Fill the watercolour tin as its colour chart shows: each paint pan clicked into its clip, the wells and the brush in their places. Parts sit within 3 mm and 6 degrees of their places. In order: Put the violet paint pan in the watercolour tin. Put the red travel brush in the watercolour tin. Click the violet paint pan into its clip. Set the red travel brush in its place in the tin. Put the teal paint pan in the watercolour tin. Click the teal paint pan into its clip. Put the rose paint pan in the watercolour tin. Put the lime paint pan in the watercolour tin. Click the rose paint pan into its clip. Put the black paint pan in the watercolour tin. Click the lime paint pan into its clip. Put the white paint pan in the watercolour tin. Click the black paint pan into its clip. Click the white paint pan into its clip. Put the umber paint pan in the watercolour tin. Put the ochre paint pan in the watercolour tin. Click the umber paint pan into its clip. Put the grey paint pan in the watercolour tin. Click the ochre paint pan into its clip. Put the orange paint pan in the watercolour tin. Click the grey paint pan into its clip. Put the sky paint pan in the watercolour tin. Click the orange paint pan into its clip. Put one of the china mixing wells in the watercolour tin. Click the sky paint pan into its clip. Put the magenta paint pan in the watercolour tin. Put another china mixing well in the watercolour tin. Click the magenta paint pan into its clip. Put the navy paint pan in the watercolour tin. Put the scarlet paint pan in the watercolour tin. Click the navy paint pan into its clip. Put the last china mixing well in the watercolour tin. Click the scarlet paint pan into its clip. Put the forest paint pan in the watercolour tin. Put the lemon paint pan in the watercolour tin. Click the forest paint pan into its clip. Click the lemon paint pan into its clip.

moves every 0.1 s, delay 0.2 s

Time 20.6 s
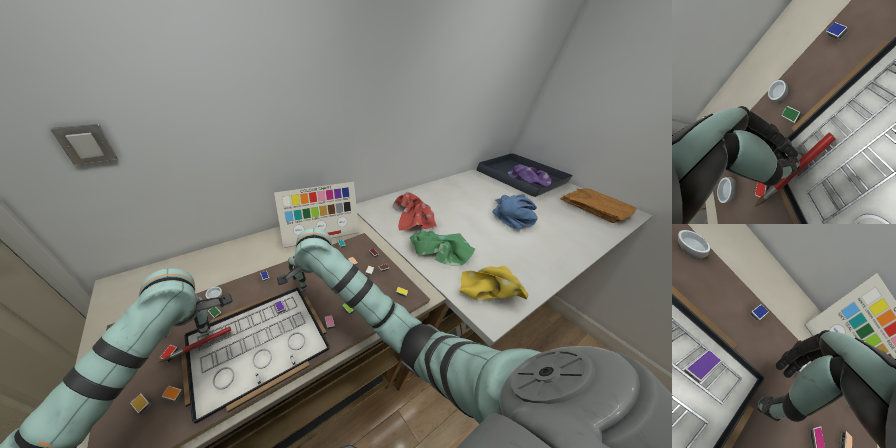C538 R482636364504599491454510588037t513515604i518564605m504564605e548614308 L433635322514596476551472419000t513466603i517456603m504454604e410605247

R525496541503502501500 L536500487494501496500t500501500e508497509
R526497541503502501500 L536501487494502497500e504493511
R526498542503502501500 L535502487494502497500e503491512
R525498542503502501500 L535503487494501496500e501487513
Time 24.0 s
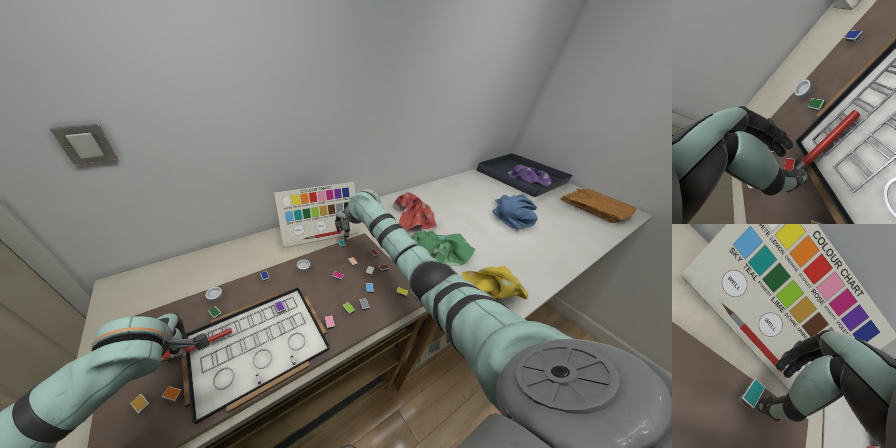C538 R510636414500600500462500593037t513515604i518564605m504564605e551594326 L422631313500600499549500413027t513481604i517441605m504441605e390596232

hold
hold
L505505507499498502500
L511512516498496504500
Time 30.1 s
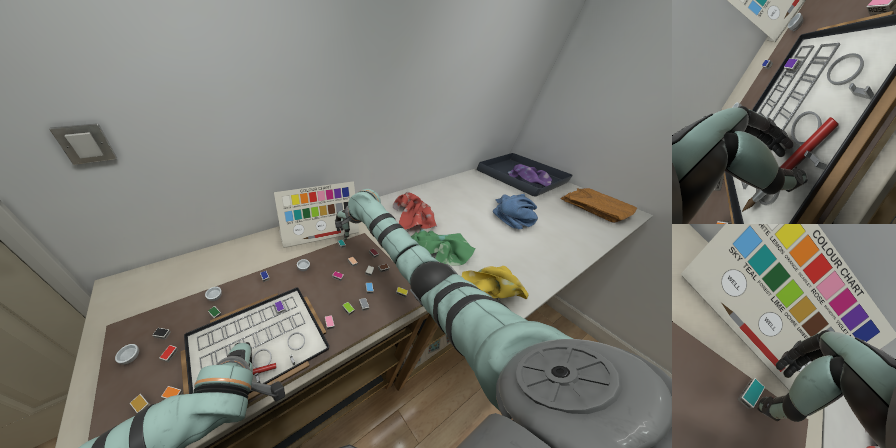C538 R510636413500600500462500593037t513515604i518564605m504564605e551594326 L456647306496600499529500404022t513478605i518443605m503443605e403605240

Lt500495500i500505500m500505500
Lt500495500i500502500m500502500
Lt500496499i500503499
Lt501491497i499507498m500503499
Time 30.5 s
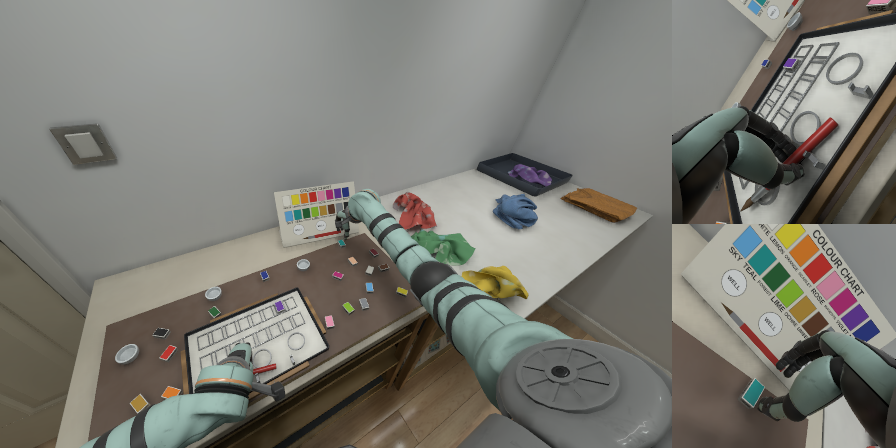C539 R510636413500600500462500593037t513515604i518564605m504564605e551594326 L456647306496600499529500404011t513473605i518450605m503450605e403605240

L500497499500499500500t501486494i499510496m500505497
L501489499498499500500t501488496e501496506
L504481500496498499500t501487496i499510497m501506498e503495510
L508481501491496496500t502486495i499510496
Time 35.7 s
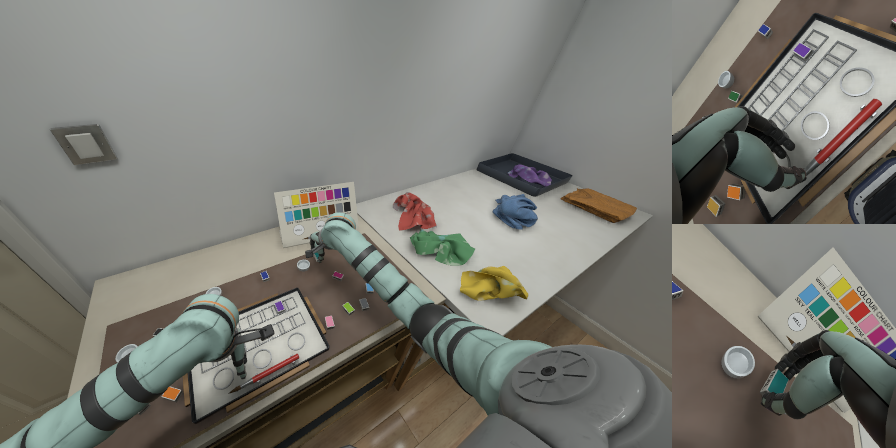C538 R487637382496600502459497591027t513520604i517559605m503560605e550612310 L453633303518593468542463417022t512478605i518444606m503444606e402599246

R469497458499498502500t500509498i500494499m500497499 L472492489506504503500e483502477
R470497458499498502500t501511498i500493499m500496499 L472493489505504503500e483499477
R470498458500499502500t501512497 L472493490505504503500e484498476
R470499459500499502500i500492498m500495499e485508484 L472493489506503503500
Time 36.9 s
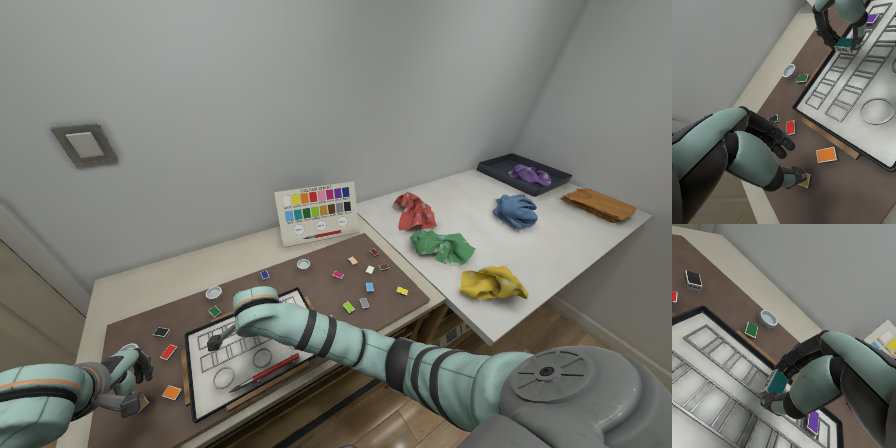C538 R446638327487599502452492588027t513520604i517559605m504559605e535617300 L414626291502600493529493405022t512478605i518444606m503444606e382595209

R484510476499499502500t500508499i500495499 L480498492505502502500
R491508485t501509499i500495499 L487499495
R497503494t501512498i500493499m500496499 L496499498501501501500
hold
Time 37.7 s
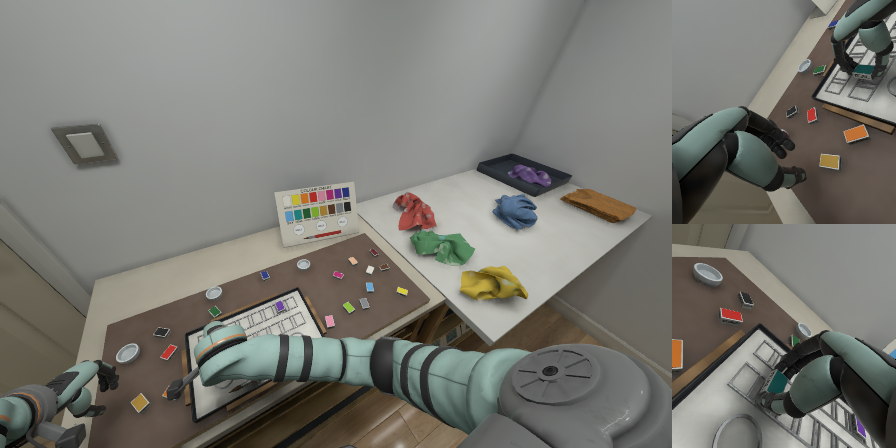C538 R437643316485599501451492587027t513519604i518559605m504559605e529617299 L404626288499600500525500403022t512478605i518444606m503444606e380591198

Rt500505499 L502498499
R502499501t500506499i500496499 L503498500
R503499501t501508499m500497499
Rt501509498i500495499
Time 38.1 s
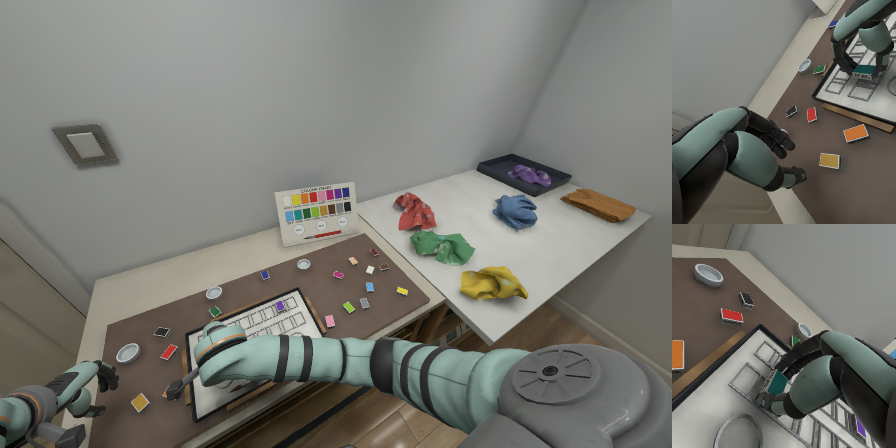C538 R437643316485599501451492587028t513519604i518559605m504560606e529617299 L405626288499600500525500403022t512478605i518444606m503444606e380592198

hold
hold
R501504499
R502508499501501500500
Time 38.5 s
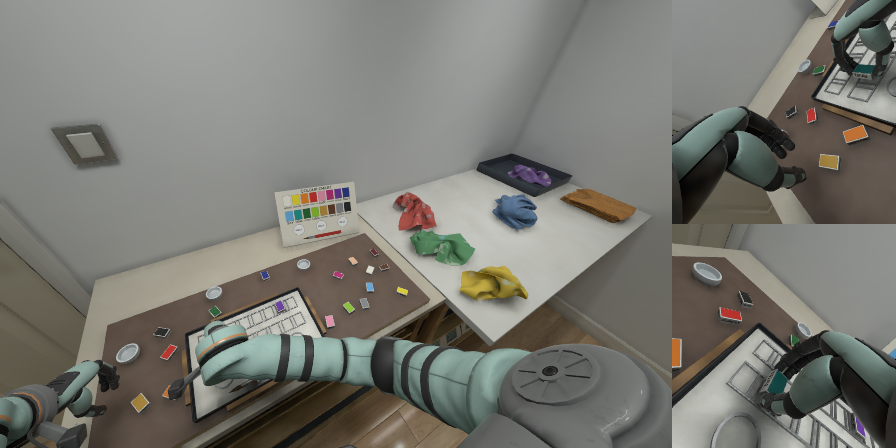C538 R438643316485599501451492587027t513520604i518559605m503559606e530617299 L405626288499600500525500403022t512478605i518444606m503444606e380592198

R504505499t501509498i500494499m500496499
R505501499500501499500
R503499499499500495500
R500500499499500491500i499494499
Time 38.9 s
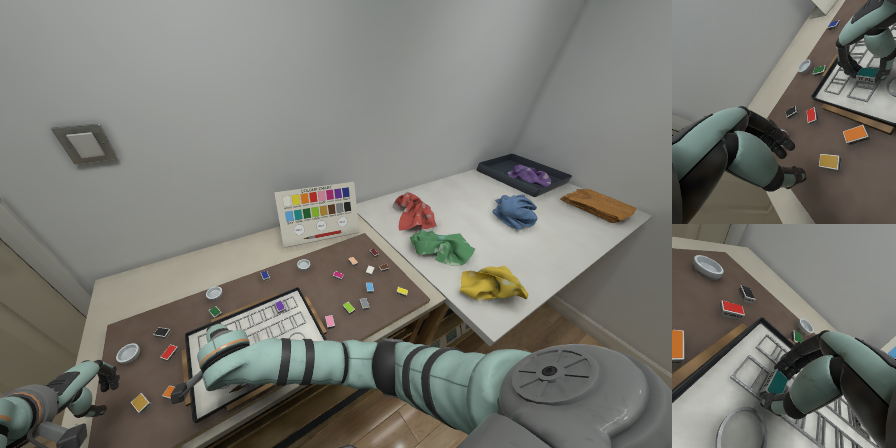C538 R439645316487599502452492588027t513520604i518559605m503559606e530617298 L405626288499600500525500403022t512478605i518444606m503444606e380592198

R499501500500500490500
R499500500500500492500
R500499500500500495500
Rt499508499m500497499
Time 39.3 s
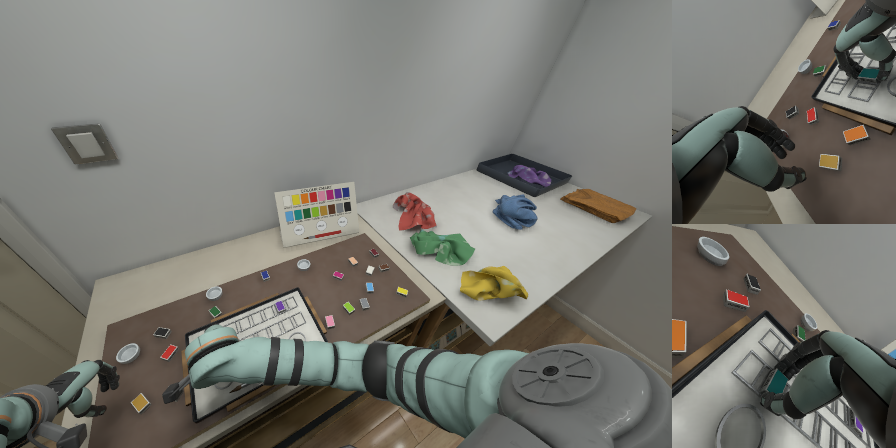C538 R439646316499600501452499588027t513520604i518559605m503559605e525616297 L405626288499600500525500403022t512478605i518444606m503444606e380592198

hold
hold
R501500500t500504499i500498499m500499499 Lt500504500i499496500m500496500
Rt501500500i500501500m500500501 Lt500509500i499490500m500490500
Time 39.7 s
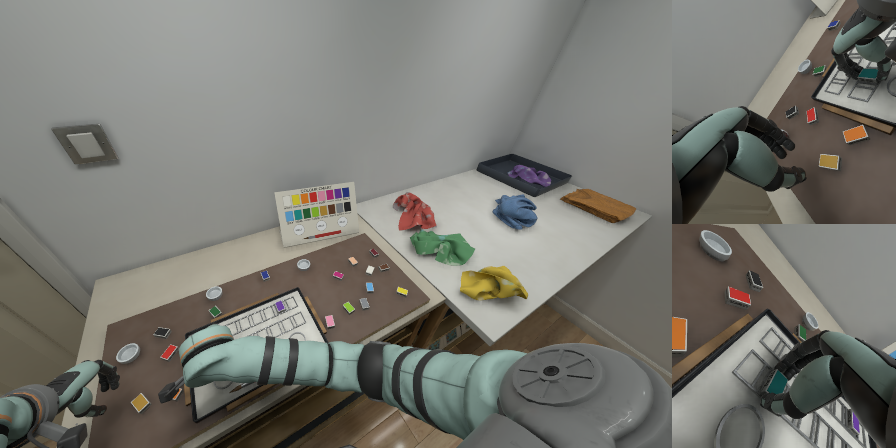C538 R438646316501600501452499587027t513519605i518558605m503559605e524616297 L405626288499600500525500403022t512478605i518444606m503444606e380592198

Rt501499500m500501500
Rt501499500i500502500m500502500 Lt500506499
Rt500498500i500502500m500503500
R501496500t500497500i500503500m500503500
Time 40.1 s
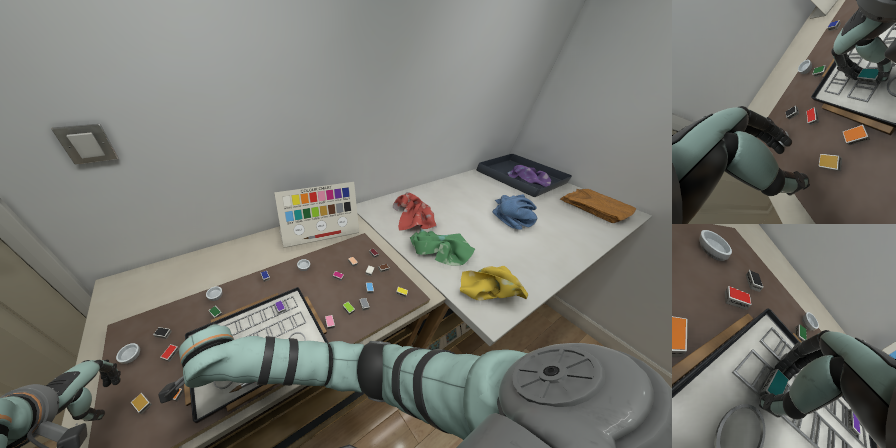C538 R438646316501600501451499587030t513518605i518560605m503560605e524616297 L405626288499600500525500403039t512486605i517434606m503434606e380592198

R502489499i500503500m500503500
R501484500501500501500e498497504
R496488509506499504500
R493495516511499507500
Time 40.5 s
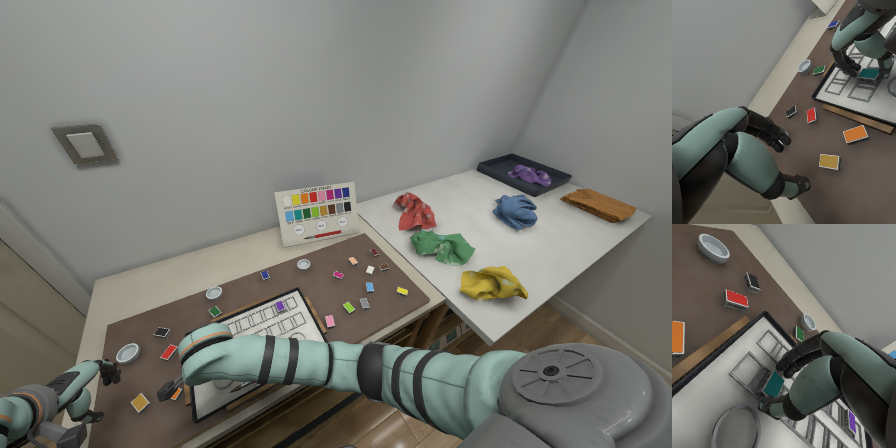C538 R438643316500600502452499587036t513515605i518563605m503564605e523615297 L405626288499600500525500403041t512487604i517434606m503434606e380592198

R495504512508499505500
R499511504503499502500
R501509500t499500500
R502507500
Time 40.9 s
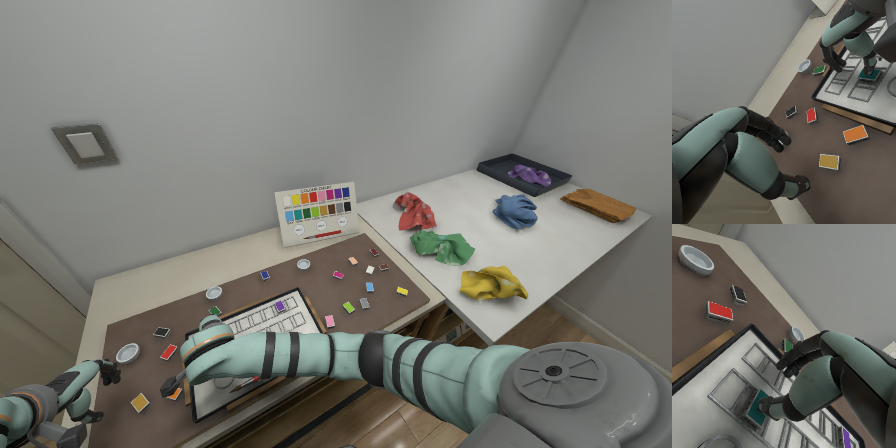C538 R435643321493599512451486586038t513514604i518564605m503564605e524614301 L405626288499600500525500403041t512487604i517434606m503434606e380592199

R501498502
R503488503
R515481506
R530480510500498500500e525502510 L505497500
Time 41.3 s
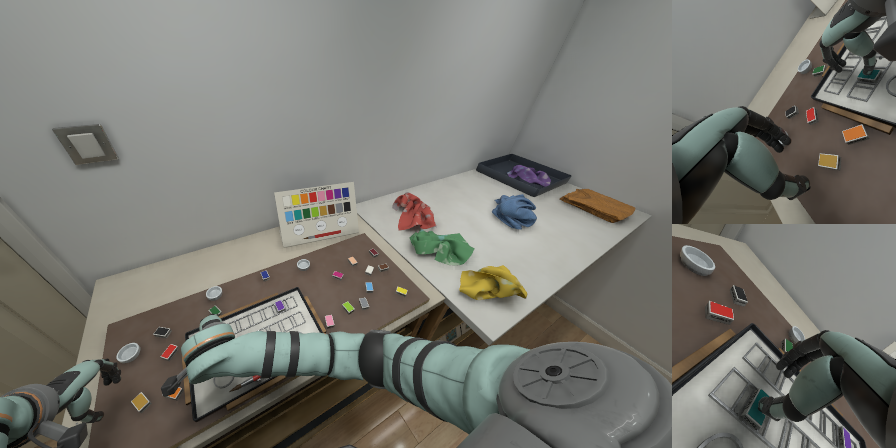C538 R436641321494599512451487586037t513514605i518564605m503564605e525614301 L405626288500600500525500403041t512487604i517434606m503434606e380592198

R541484514499497499500e535501515 L516498505
R546487518498497499500e540500514 L528499512
R547490520498497499500e543498512 L538501519
R547491520498497499500e544495511 L543502523
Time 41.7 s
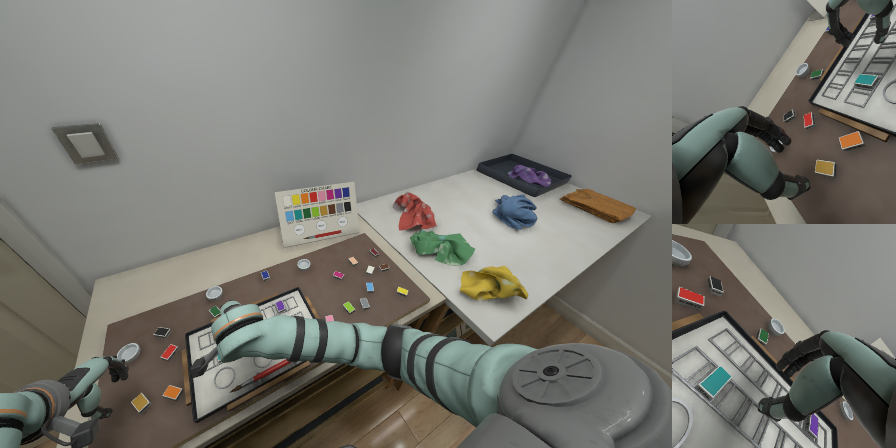C538 R452634328494599510447488584037t512514605i518564605m503564605e539615306 L411626291499600500525500403041t512487604i517434606m503434606e382595204

R547491519498497498500e545492510 L546502523
R547491519498497498500e546489509 L547502523
R548492519499497498500e547485507 L547502522
R548492518499497498500 L547502522
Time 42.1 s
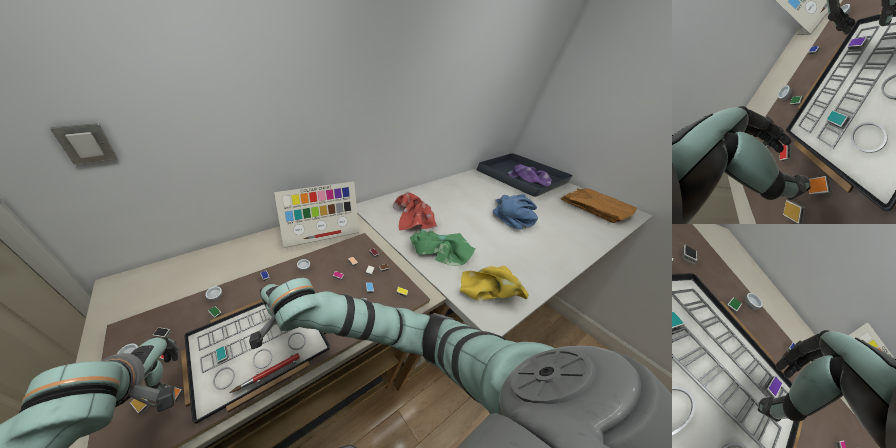C538 R475631337495600507443491581037t512514605i518564605m503564605e559611310 L433628303499600500525500403041t512487604i517434606m503434606e391603222

R547492518498497499500 L546503523
R546493519498497499500 L546503523
R546494519498497498500 L546503522501501499500
R546494518498497498500 L545503522
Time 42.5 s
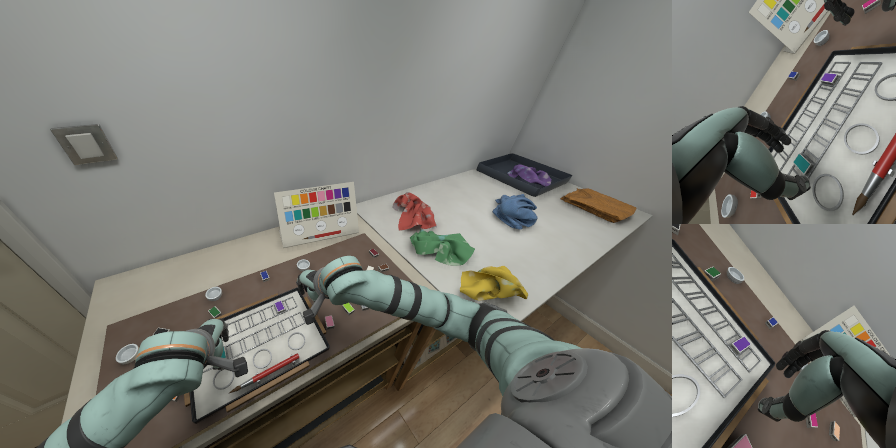C538 R495628346496600505439494579037t512514605i518564605m503564605e580603310 L453630313499600500525500403041t512487604i517434606m503434606e406608239

R546494518499497499500 L545503522e534496530
R546494518499497499500 L545503522e534493529
R545494518499497498500 L544504522e536491526
R544495518499497498500 L544504522e536487525
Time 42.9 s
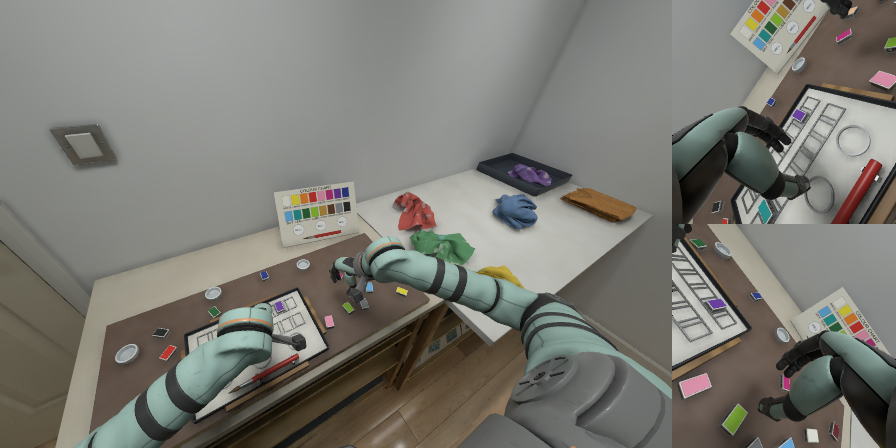C539 R516626354498600502435497576037t512514605i518564605m503564605e598589306 L474632324499600500524500403041t512487604i517434606m503434606e422607252

R540497516499498499500 L545504522e531476530
R533498513499498499500 L544505522e528466533
R518499507 L538506520e527465528
R505499501 L530505516e526470520
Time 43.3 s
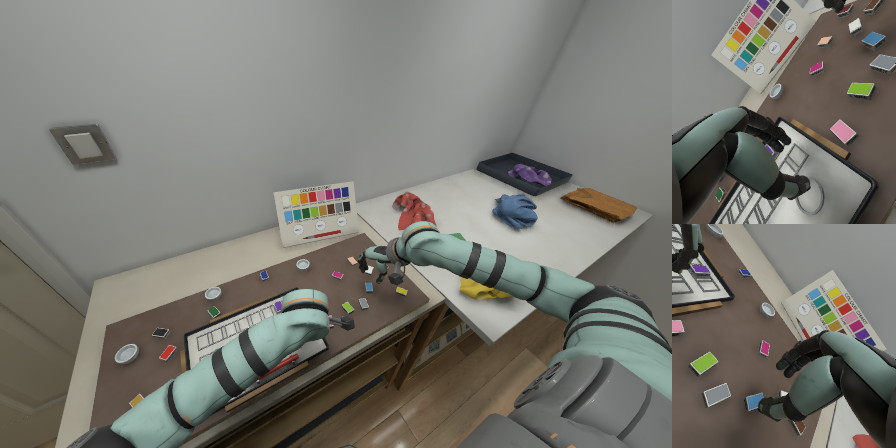C538 R532625361499600501432499573037t512514605i518564605m503564605e608578302 L493635334499600500524500403041t512487604i517434606m503434606e437597265

L516502508e516482511
L504499501
L499498499
hold
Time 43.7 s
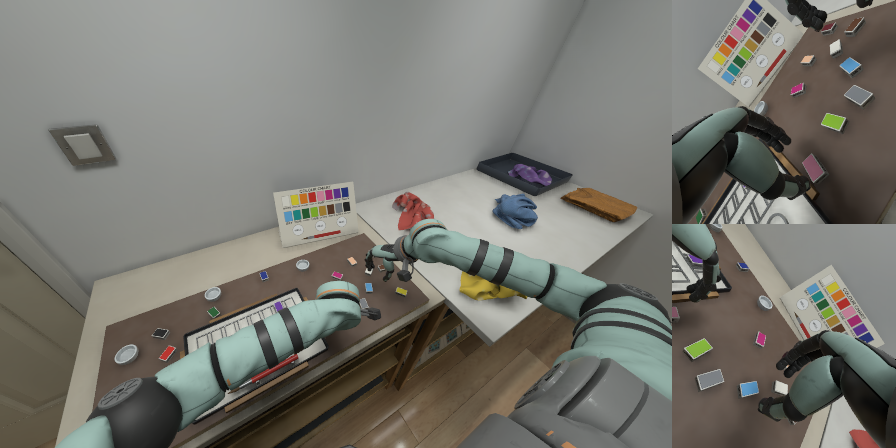C538 R532626361499600500432499573037t512514605i518564605m503564605e608578301 L500636337499600500524500403041t512487604i517434606m503434606e444589270

R500498499
hold
L498499499
hold
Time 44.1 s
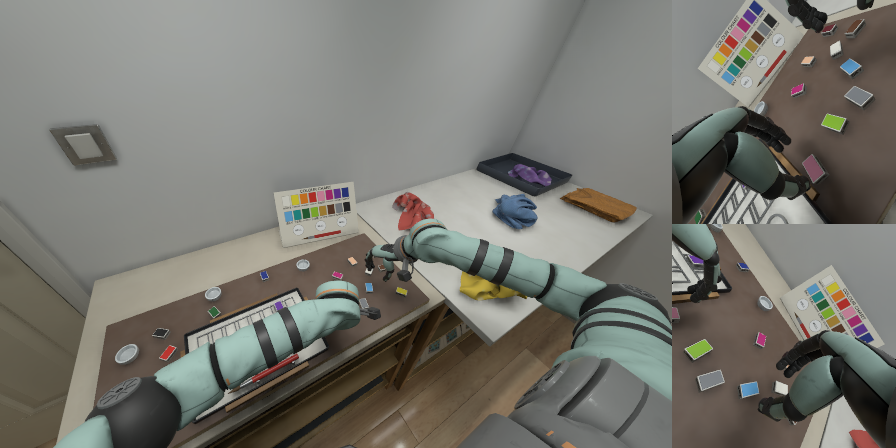C538 R532626361500600500432499573037t512514605i518564605m503564605e608578301 L500636337500600500524500403041t512487604i517434606m503434606e444589270

hold
hold
L500508499e502497502
L501517499e504494503
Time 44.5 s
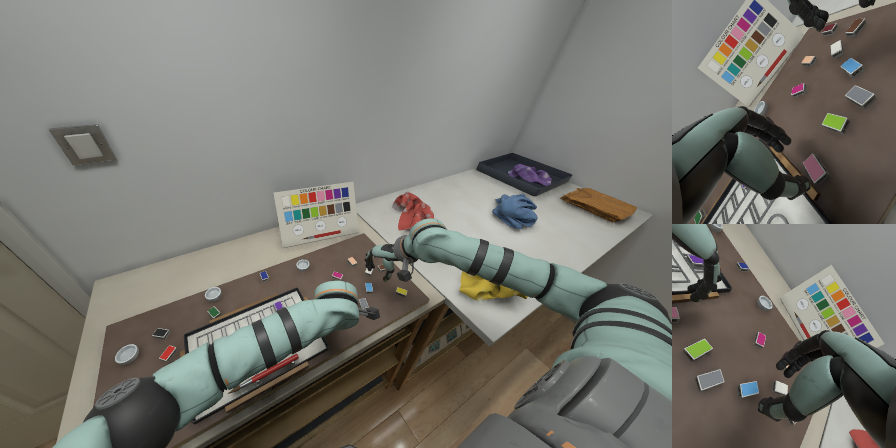C538 R532626361500600500432499573037t512514605i518564605m503564605e608578301 L499637337500600500524500403041t512487604i517434606m503434606e444589270

L502517499e505493504
L501514498499500500500e505493504
L500511498e504495503
L500508499e504496501
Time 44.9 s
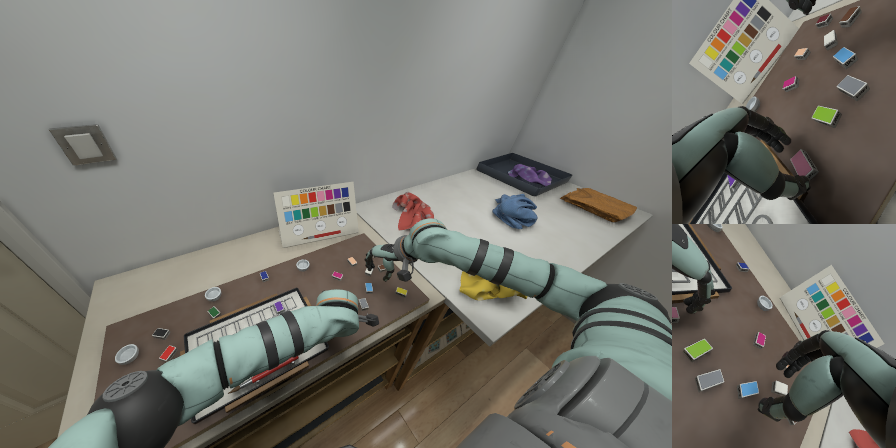C539 R532625361500600500432499573037t512514605i518564605m503564605e608578301 L500644337499600500524500403041t512487604i517434606m503434606e445586272

hold
hold
hold
hold
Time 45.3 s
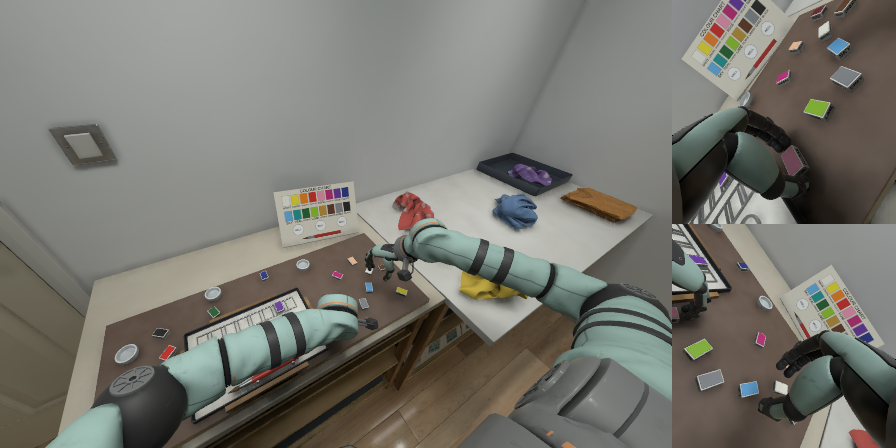C538 R532625361500600500432499573037t512514605i518564605m503564605e608578301 L500647337500600500524500403041t512487604i517434606m503434606e446585272

Rt500498500i500503500m500502500 L499500499t501497500i500504499m500503499
L499501499t501495500i500506499m500506499e502496502
Ri500502500 L500500498m500505500e501495502
Lt500496500i500504500m500504500
Lt500496500m500503500
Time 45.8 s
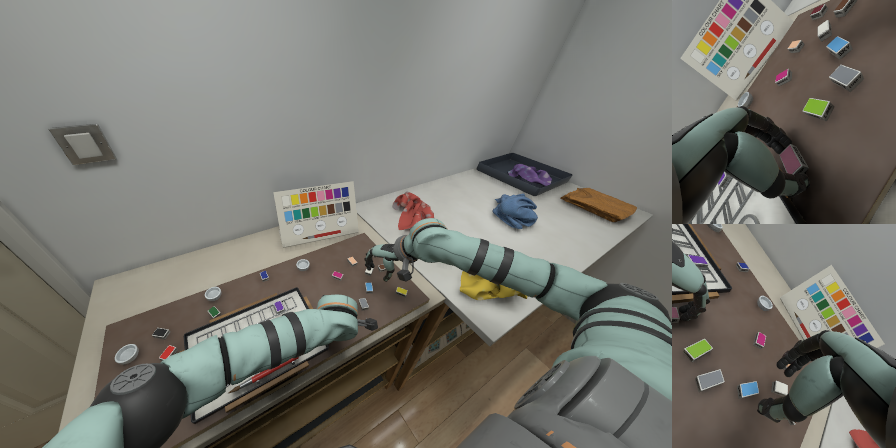C539 R532625361500600500432499573041t512513605i518566605m503566605e608578301 L500648337500600500524500403033t513484604i517439605m503438605e446584273

L499497499t500499500i501500500m500501500
L494488499t501489498i500506499m500503499e493490504
L487478499501499499500t502480495i500513497m500506498e483480508
L474476500502496498500t502475492i499516495m500509497e471478507
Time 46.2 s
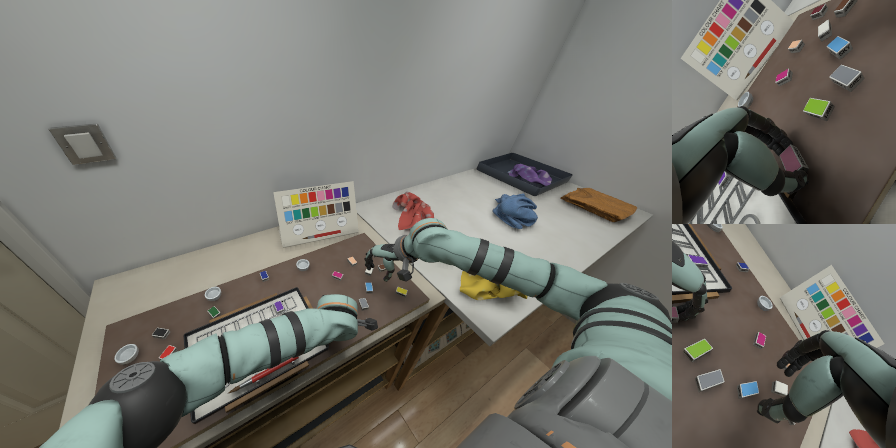C539 R532625361500600500432499573041t512513605i518566605m503566605e608578301 L499646337500600500524500403029t513481604i518441605m503440605e445582273

L461479500503493497500t502478493i499515496e463484503
L454485500503492497500t501480494e459491497
R498499497 L451490501503493498500t501482495i500513497m501508498
R489502491500502500500 L450495501503493498500t500485496i500511498m501507499
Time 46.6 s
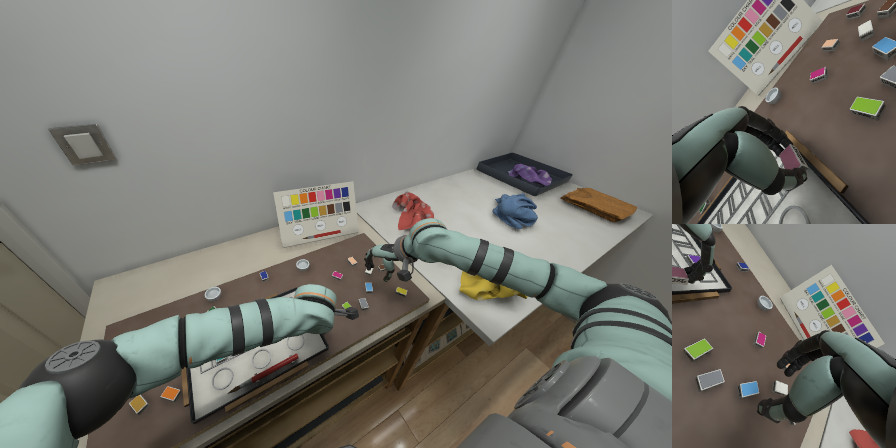C539 R532625361500600500432499573041t512513605i518566605m503566605e608578301 L484637338503600504533503406026t513479604i517442605m503441605e429575275

R479506485500504500500 L451499501504492498500t500488497i500509498m500505499
R471511480500505500500 L452505500504492498500t500491498i500506498m500504499
R467515476500506500500 L455509500503493498500t500494499i500505499m500503499
R469516478500505500500 L466512500503495498500t500495499i500503499m500502499
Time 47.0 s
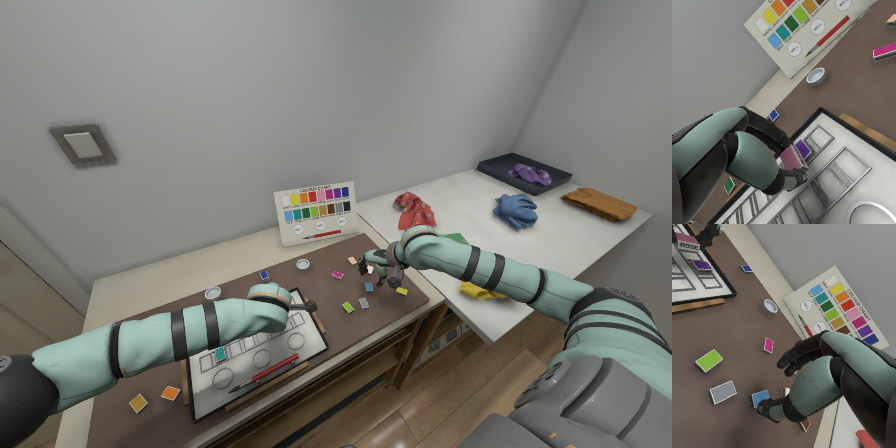C539 R524629355500600500436500577041t512513605i518566605m503566605e605584302 L462637339506599511544507410027t513480604i517442605m503441605e413576269

R475515482500504500500 L479513500502496499500t500495499
R486509490500503500500 L490508499501497500500t500495499
R496502496 Lt500493498i500504499m500503499
Lt500489498i500506499m500504499
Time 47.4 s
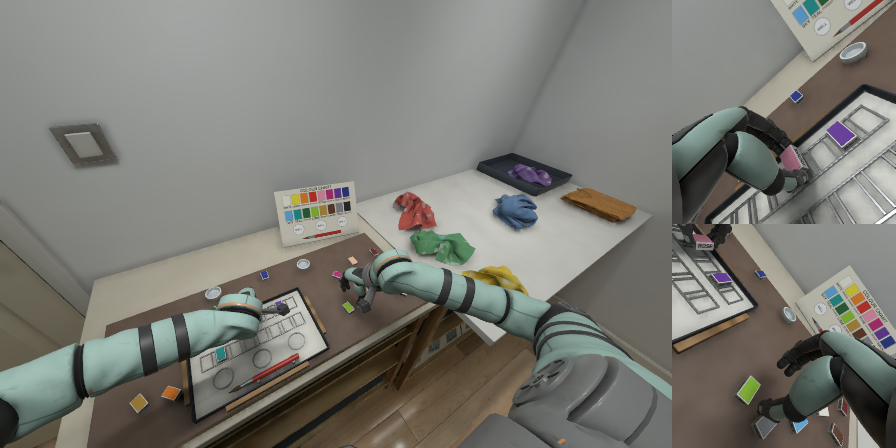C539 R514636348500600500441500581041t512513605i518566605m503566605e598595303 L452643340507599514549509413028t513481604i517441605m503441605e408579265

Lt500488498i500507499
Lt501486497i500508498m500505499
Lt501487497
Lt501489498i500507499
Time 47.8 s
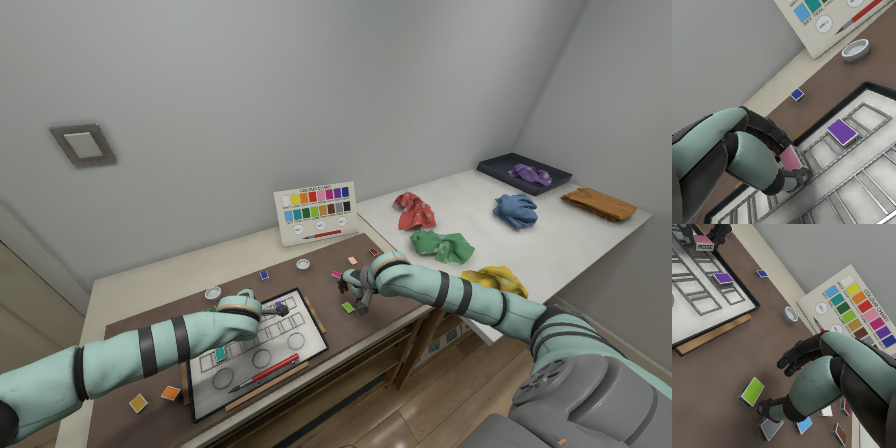C539 R514636348500600500441500581041t512513605i518566605m503566605e597595303 L452643340507599514549509414027t512480604i518442605m503441605e408579265

R499499499 Lt501491498i500506499m501504499
Lt500492498i500505499
Lt500493499i500504499m500503499
Lt500494499i500503499m500502499
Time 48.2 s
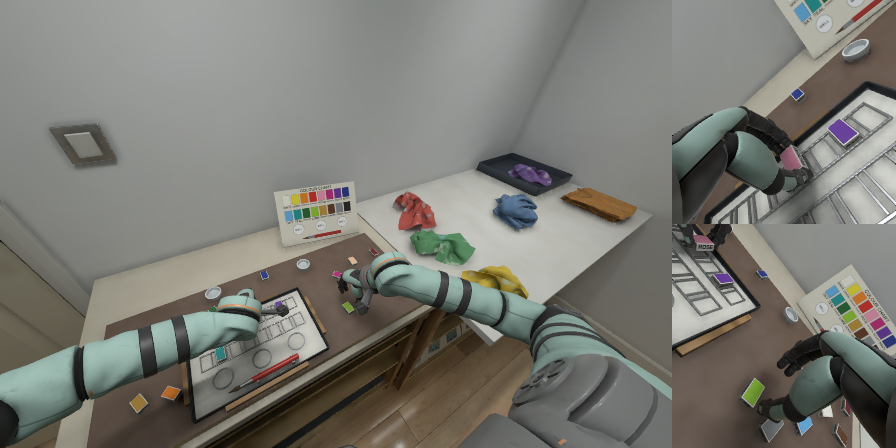C539 R514636348500600500441500581041t512513605i518566605m503566605e597595303 L452643340507599514549509414027t513481604i518442605m504441605e408579265

hold
R499502498 L500501499t500494499
R499509497 L499506499501498499500t501492498i500504499m500503499
R499513497 L499506498501497499500t501490498i500505499m500504499
